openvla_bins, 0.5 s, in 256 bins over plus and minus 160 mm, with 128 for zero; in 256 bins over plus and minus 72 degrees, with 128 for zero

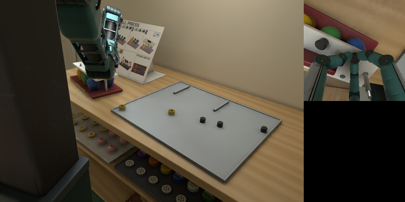R -204 -155 1048, -3 89 46, 56 40 -73, 13, tips 0 -13 151, 13 8 151, -13 8 151. Base. Camera 468, 3 -88 -47

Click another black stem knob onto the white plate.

128 133 130 128 128 128 22 128 108 140 153 142 147 102 142 147 128 128 128
